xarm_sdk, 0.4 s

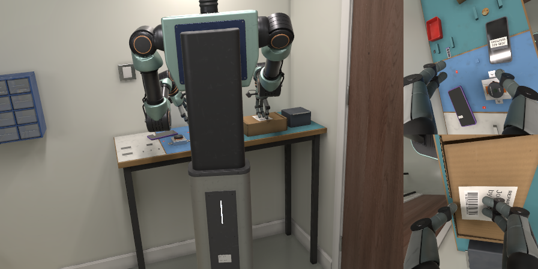R 570 -236 86, -15 -5 -99, 94 30 -16, 46, tips 0 -34 145, 12 29 145, -12 29 145. L 519 146 132, 35 -37 -86, -93 0 -37, 90, tips 0 55 145, 12 -53 147, -12 -53 147. Base. Camera -1322 -21 639, 95 6 -32, 3 -100 -8
right.set_servo_cartesian([570.3, -236.1, 85.8, -171.0, 0.1, 107.8])
right.set_gripper_position(309)
right.move_thumb(0.0, -34.4, 145.5)
right.move_index(11.5, 28.5, 145.4)
right.move_middle(-11.5, 28.6, 145.4)
left.set_servo_cartesian([518.7, 146.4, 131.5, -156.5, -20.4, -98.6])
left.set_gripper_position(609)
left.move_thumb(0.0, 54.6, 145.3)
left.move_index(11.5, -52.7, 146.7)
left.move_middle(-11.5, -52.9, 146.9)
base.move(0.0, 0.0, 0.0)

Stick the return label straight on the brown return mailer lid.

right.set_servo_cartesian([566.2, -237.4, 82.9, -170.9, 0.0, 107.8])
right.set_gripper_position(364)
right.move_thumb(0.0, -31.4, 145.5)
right.move_index(11.5, 38.6, 147.3)
right.move_middle(-11.5, 38.7, 147.3)
left.set_servo_cartesian([520.1, 146.4, 130.7, -156.6, -20.4, -98.5])
left.set_gripper_position(610)
left.move_thumb(0.0, 53.9, 145.2)
left.move_index(11.5, -53.1, 146.7)
left.move_middle(-11.5, -53.3, 146.9)
base.move(0.0, -0.1, 0.0)
